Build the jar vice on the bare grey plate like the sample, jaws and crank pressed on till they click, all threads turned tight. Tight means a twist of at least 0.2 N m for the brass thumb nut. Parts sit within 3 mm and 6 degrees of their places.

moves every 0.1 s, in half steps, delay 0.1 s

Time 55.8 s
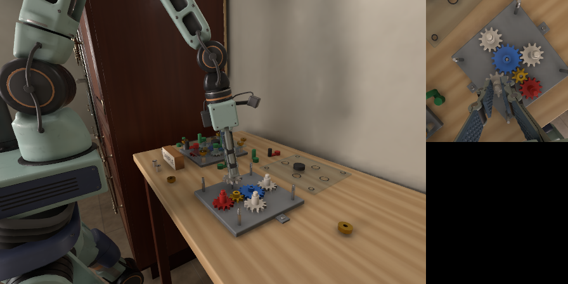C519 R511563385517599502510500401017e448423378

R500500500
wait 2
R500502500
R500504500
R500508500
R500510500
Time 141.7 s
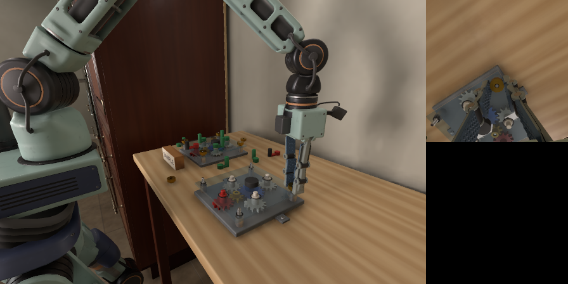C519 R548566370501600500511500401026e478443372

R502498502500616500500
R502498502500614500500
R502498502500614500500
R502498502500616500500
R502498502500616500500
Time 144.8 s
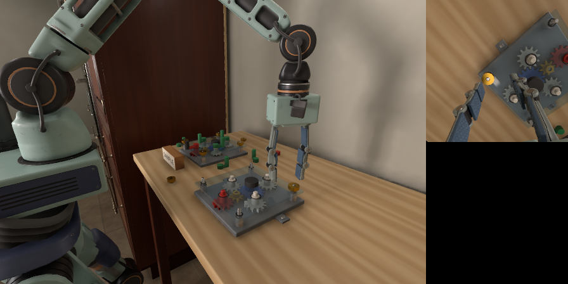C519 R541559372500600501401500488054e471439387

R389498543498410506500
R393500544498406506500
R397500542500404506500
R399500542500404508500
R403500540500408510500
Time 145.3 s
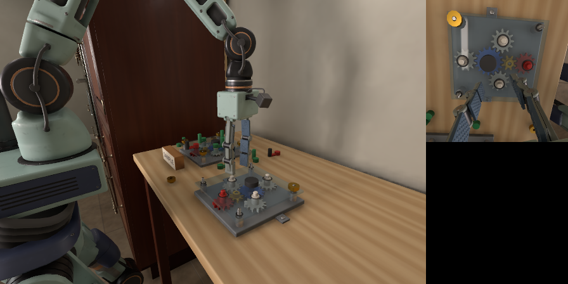C519 R512558384498600498443497418054e452425384

R411500536500416510500
R433500528500434508500
R451500525502450506500
R459500527502458506500
R457500531502456506500
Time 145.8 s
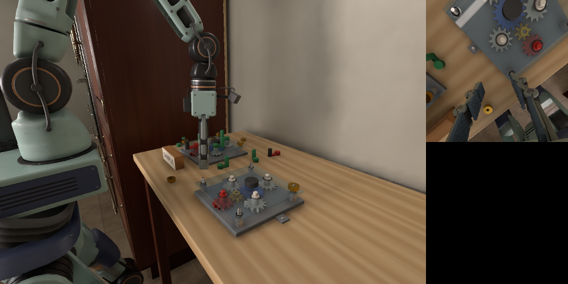C519 R491558393495600494511495401054e441420381

R433500532502444508500
R411502532502434508500
R407512528502440506500
R421522522502452506500
R452526513502470506500
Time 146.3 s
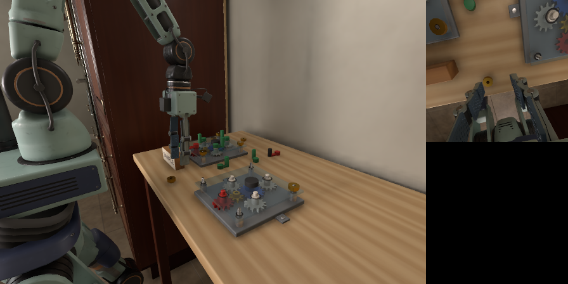C519 R471559401494600492560498420054e433418380

R480524504502486504500
R496516500
R500506500
R500500502500500500500
hold
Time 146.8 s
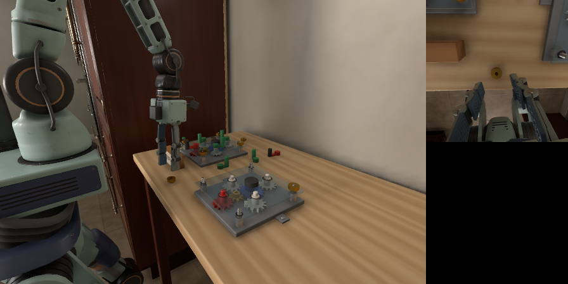C519 R465564403492599492571500430054e434418383

R502502500500500500488
R502516500
R502532500
R500542498
R502542498
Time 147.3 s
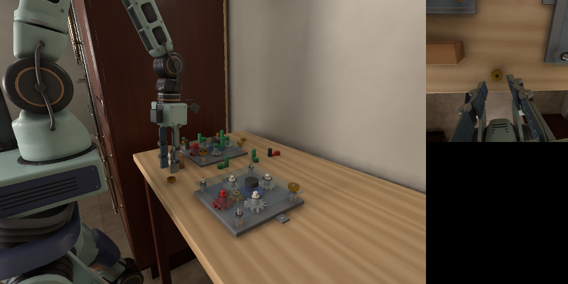C519 R465567403492599492571500430042e438420385

R500534500
R500524500
R500512500
hold
hold
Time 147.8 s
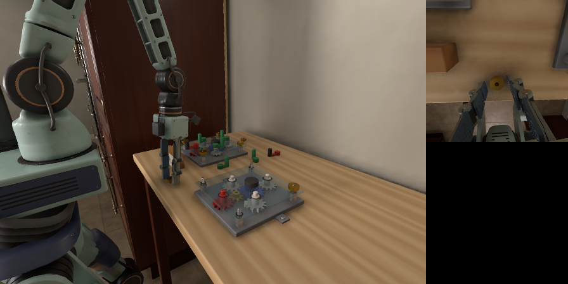C519 R465575402492599492571500430042e445424390

R500500500500500500474
R500500500
hold
hold
hold
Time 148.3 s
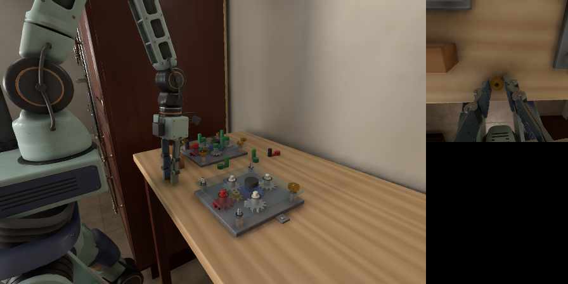C519 R465575403492599492571500430026e445424391

hold
hold
hold
R500482500
R502462500500502500500
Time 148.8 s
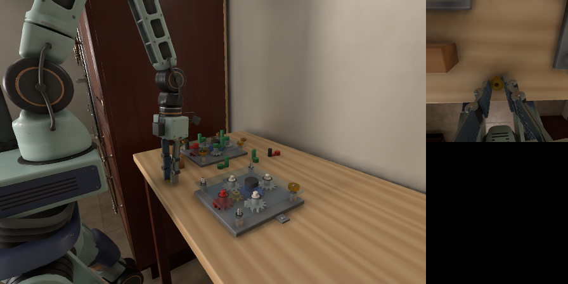C519 R465575403492599492571500430026e445424390

R506440496500508500500
R518426488500512500500
R549436467500516500500
R579454442498520502500
R594476424498524502500
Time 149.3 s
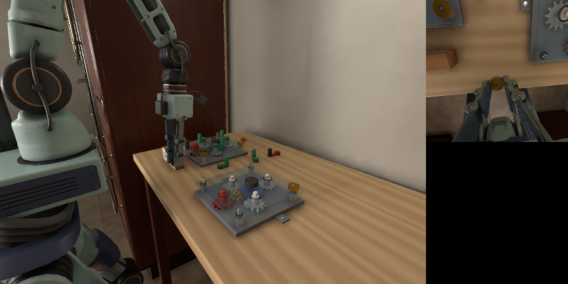C519 R473559398492599493564500423026e434418380

R590490416500526500500
R574498420500522498500
R556500431498518498500
R533500439498516498500
R519500440498514498500
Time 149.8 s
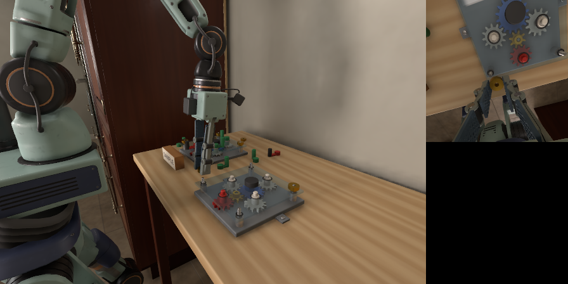C519 R493556377490599495547501412026e443420376

R515500444498512498500
R523500449500512500500
R545500437500514500500
R564502421498518500500
R566504422498516500500
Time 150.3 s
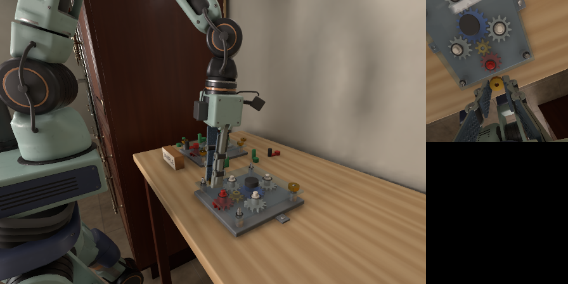C519 R502556361490599497535500406026e449422372

R556506435500512500500
R535512461
R516518482498504498500
R504512496
hold
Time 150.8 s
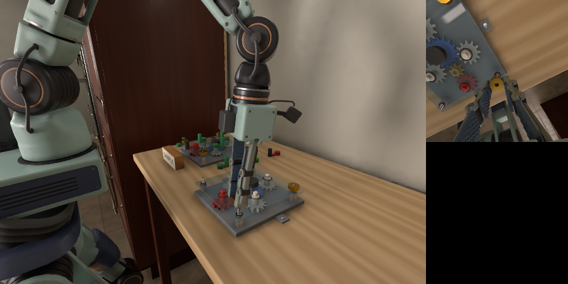C519 R512560349489599497526500404026e460428368

hold
hold
R500502500
R500502498
R500504496
R500508496
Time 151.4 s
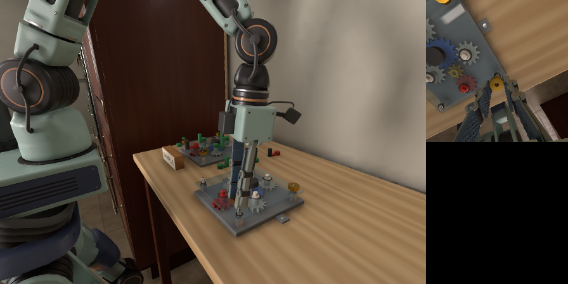C519 R512560348489599497527500404026e460428368

R502510498
R500510500
R500510502
R500510500
R500508500
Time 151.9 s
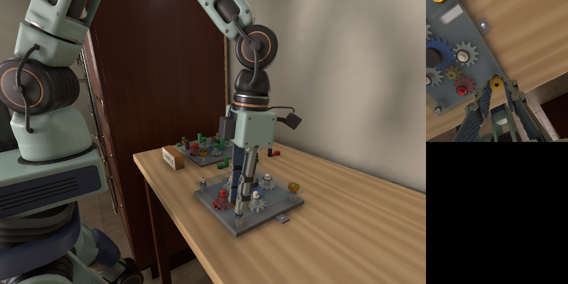C519 R512562348489599497527500404026e462429368

R500508500
R500508500
R500506500
hold
hold
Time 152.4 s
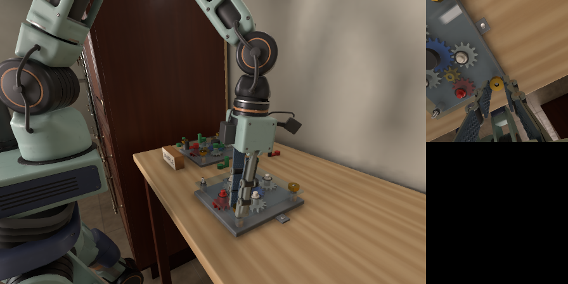C519 R512564348489599497527500404026e463430368

R500502500500498500510
hold
R500502500500500500500
hold
R500500500502486492500
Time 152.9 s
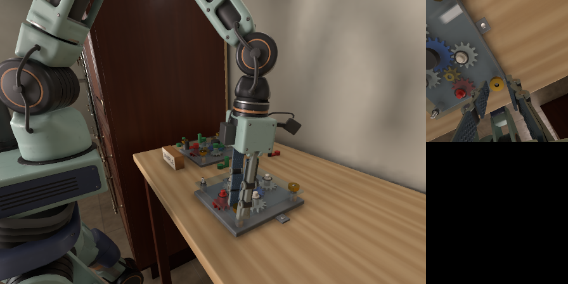C519 R512565348489599497527500404036e464430368

R500500500508460480500
R500498500510430480500
R500498500506406490500
R502500502500394498500
R502500500500390500500
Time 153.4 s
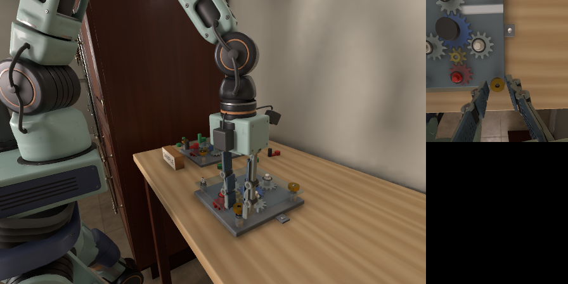C519 R512565348501600500576499435036e458427361

R500500500500388500500
R500500498500388500500
R500500500500388500500
R500500500500388500500
R500500500500388500500
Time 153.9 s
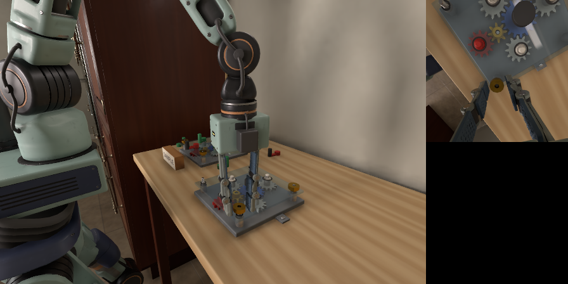C519 R512564348501600500594499534036e456427353

R500500500500388500500
R500500500500400500500
R500500500500418500500
R500500500500444500481
R500500500500474500500
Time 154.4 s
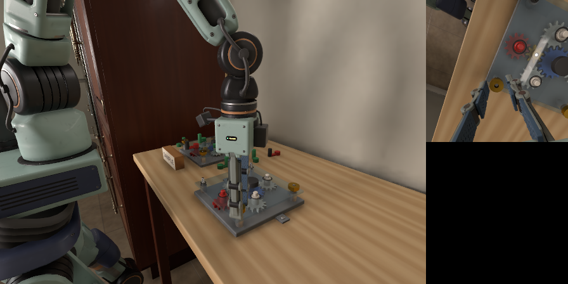C519 R512564348501600500531500595036e455428345

hold
hold
hold
hold
hold
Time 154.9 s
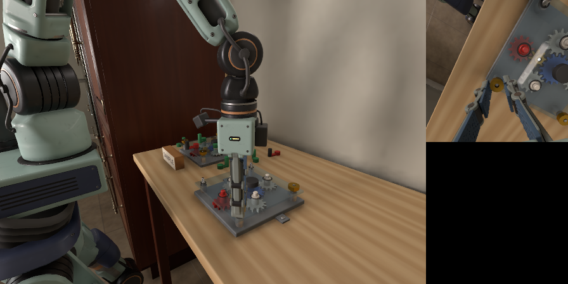C519 R512564348501600500525500597026e455428344

hold
R500502502500528498500
R500502502500560498500
R502502502500588500500
R502502502500606500500
R502502502500616500500
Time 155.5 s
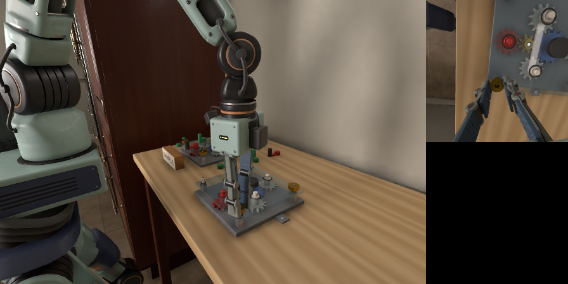C519 R512564348501600500568499573026e455427348

R502502502500616500500
R500502502500616500500
R500502502500616500500
R500502502500616500500
R502502502500614500500
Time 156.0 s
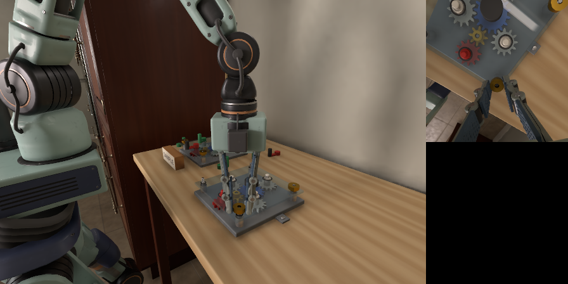C519 R512565348501600499596499473026e457427356

R502502502500616500500e507502536
R500502502500618498500
R500502502500616498500
R502500502500616500500
R502500502500616500500
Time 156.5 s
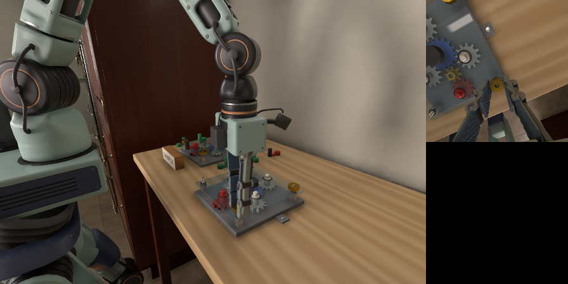C519 R512565348500600500522500402026e459427365

R502500502500616498500
R502500502500616498500
R502500502500616498500
R502500502500616498500
R502500502500614498500
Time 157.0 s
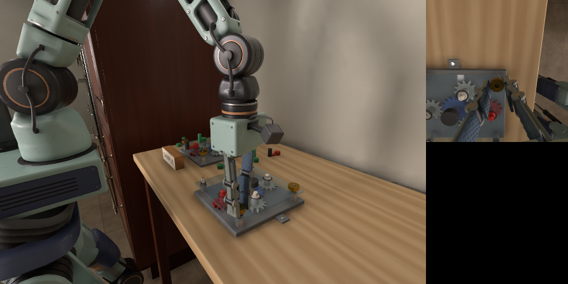C519 R512565348501600500424501435026e461429373

R502500502502614498500
R502500502502616498500
R502500502500616498500
R502500502500618498500e509516548
R502500502500616498500
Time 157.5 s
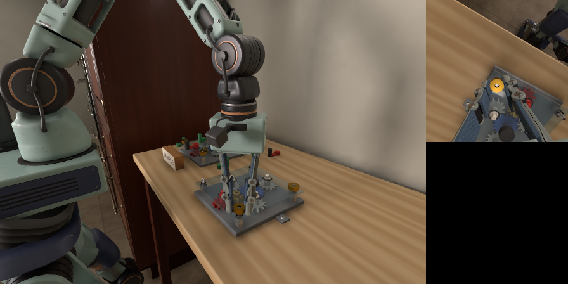C519 R512565348501600501407501537026e463431383

R502500502500610498500
R502498502500594498500
R502498502500572500510
R502498502500542500500
hold
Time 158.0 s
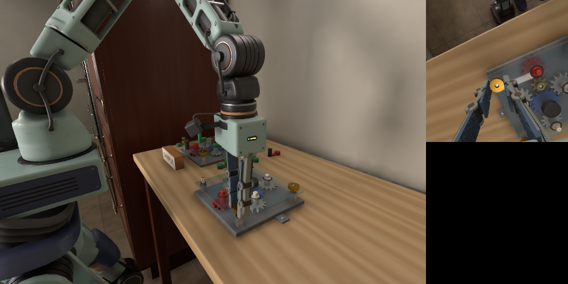C519 R512565348501600500467500594028e465436393

R500500500
hold
hold
R500502500500472500500
R500502500498440500500
R500500498498412500500
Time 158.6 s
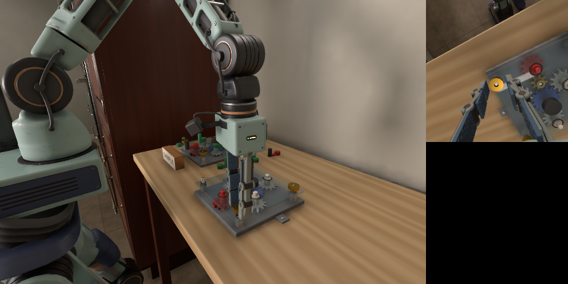C519 R512565348501600500462500592036e465436393

R498500500500394500500
R500500500500386500500
R500500498500386500500
R500500500500384500500
R500500500500384500500
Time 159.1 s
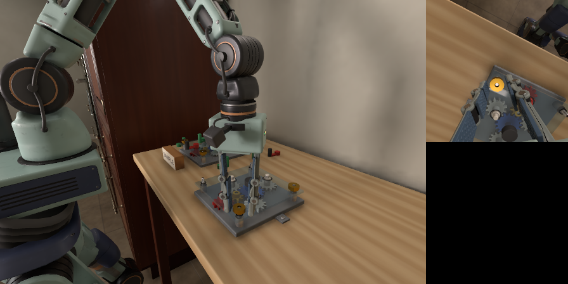C519 R512565348502600500402502521036e463431383

R500500500500384500500
R500500500500384500500
R500500500500384500500
R500500500498386500500
R500500500498384500500
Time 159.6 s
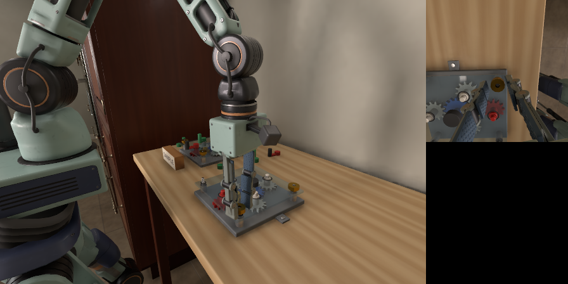C519 R512565348501600501436502423036e461428372

R498500500500386502500
R500500500500386502500
R500500500500386500500
R500500500500384500500
R498500500500384500500
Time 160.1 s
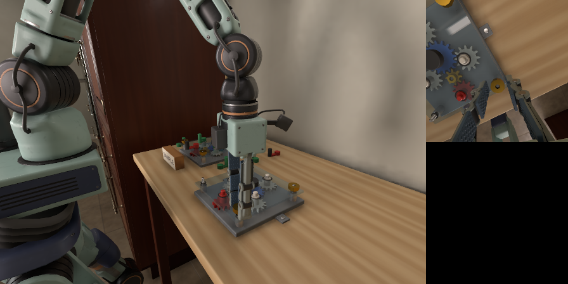C519 R513565348501600500539500408036e459427364

R500500500500384500500
R500500500500386500500
R500500500500384500500
R500500500500386500500
R500500500500384500500
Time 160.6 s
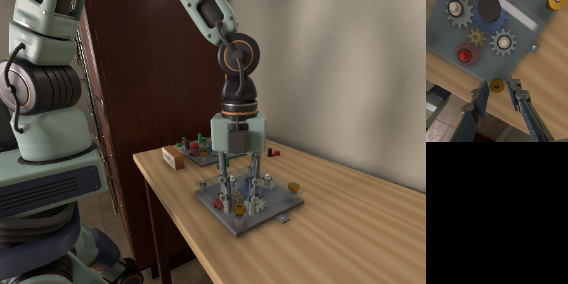C519 R512565348501600500600499492036e457427355

R500500500500384500500
R500502500500386500500e497502478
R500502500500390500500
R500500502500406500500
R500500500500426500481
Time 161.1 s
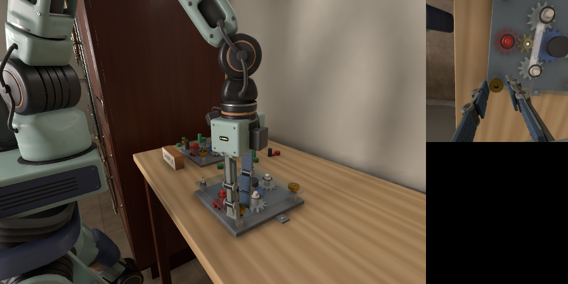C519 R513565348501600500554500584036e456427348

R500500500500458500500
hold
hold
hold
hold
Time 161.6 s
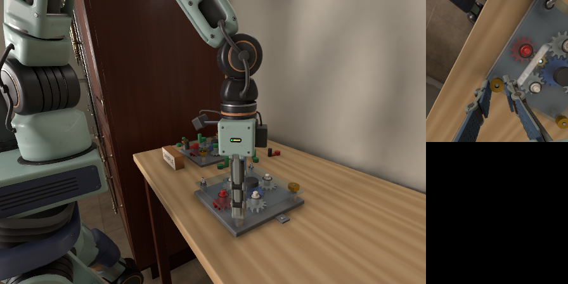C519 R512565348501600500521500598026e455428345

hold
hold
R500498502500530498500
R500498502500562498500
R500498502500590500500
R500498502502608500500
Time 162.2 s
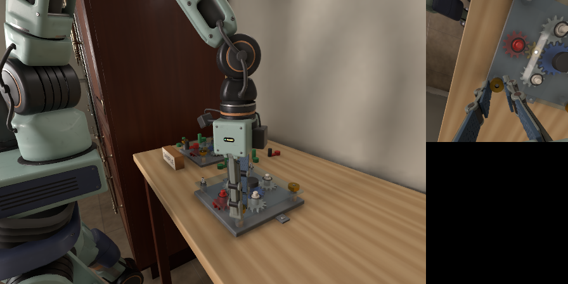C519 R512565348502600499550500587025e455427347

R500498502500614500500
R500498502500616500500
R500498502500616500500
R500498502500618500500
R500498502500616498500
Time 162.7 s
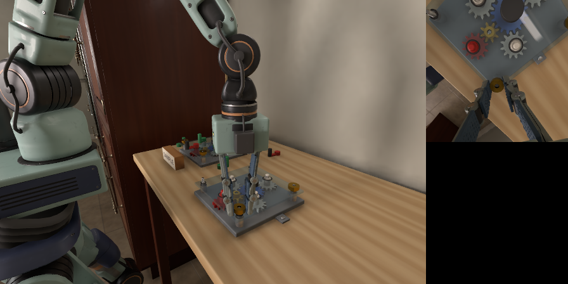C519 R512565348501600499600499498025e457427355

R502498502500616498500
R502498502500616500500
R502498502502618500500
R502498502500616498500
R502498502500616498500
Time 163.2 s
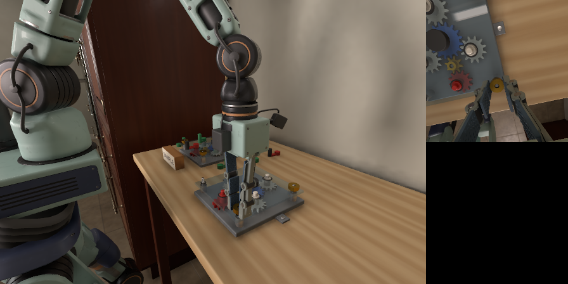C519 R512565348500600500544500410025e459427363

R502498502500616498500
R502498502500616500500
R502498502502616500500
R502498502500616498500
R502498502500616498500
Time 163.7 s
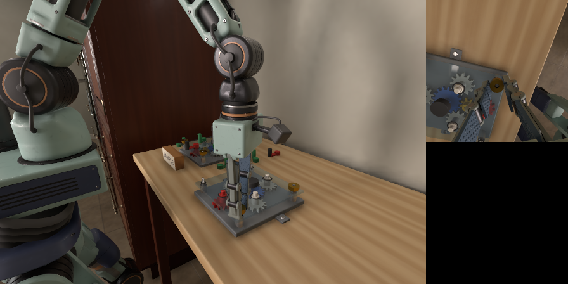C519 R512565348500600501441501419025e461428371

R502498502500618498500
R502498502500616498500
R502496502500616498500
R502496502500616498500
R502496502500616498500
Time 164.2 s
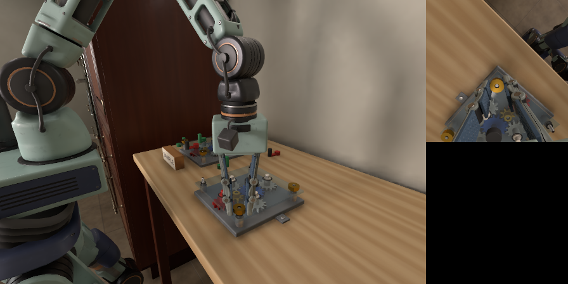C519 R512566348501600500401501515025e463431381

R502496502500616498500
R502496502500612498500
R502496502500598498500e505520544
R502496502500574498510
R502496502500542498500
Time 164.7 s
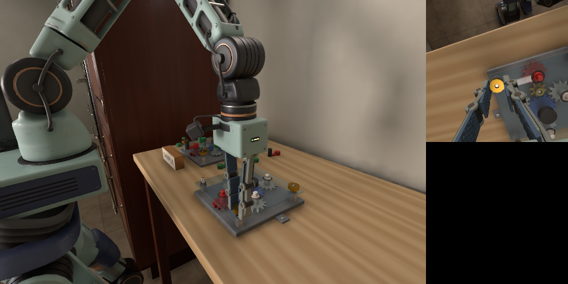C519 R512566348501600500459500591025e465436392

R502496500500514498500
hold
hold
hold
R500500500498470502500
R500500500498438502500
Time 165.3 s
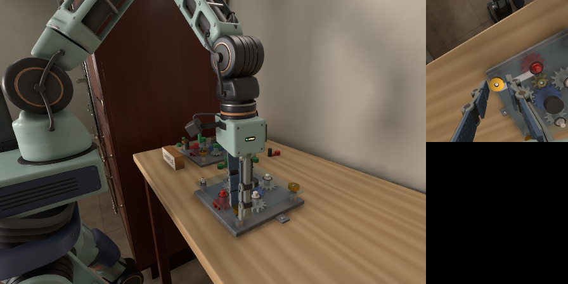C519 R513565348502600500470500595036e465437394

R500500500500412500500
R498500500500394500500
R498500500500386500500
R500500500500384500500
R500500500500386500500
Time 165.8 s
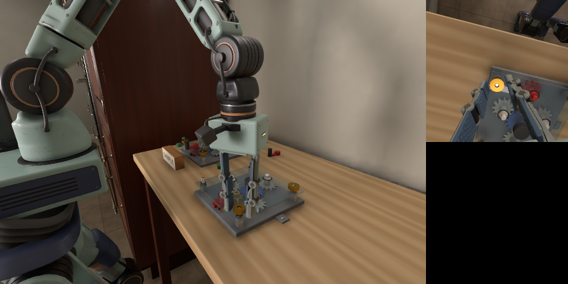C519 R512565348502600500409502541036e463432385

R500498500498384500500
R500500500498384500500
R500500500500384502500
R500500500500386502500
R500500500500386500500
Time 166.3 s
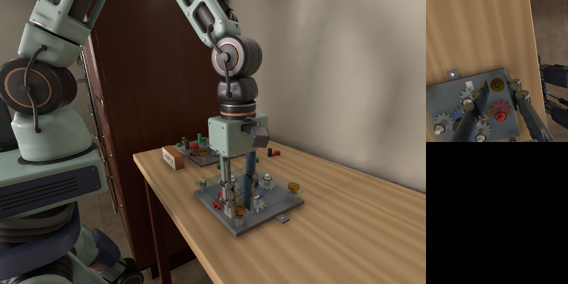C519 R512565348501600500421501438036e461429375

R500500500500386500500
R500500500500384500500
R500500500500384500500
R498500500500386500500
R500500500500386500500
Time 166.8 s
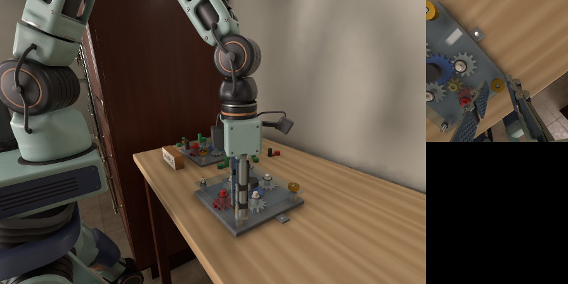C519 R512565348501600500519500402036e459427365

R500500500500386500500
R500500500500384500500
R500500500498384500500
R500500500498384500500
R500500500500386500500
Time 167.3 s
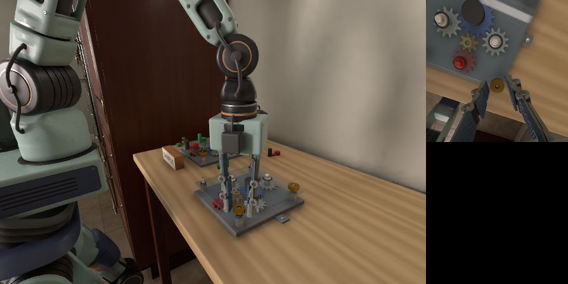C519 R512565348501600500596499471036e457427357

R500500500500386502500
R500500500500386500500
R500500500500386500500
R498500500500390500500e497502476
R500502500500404500500
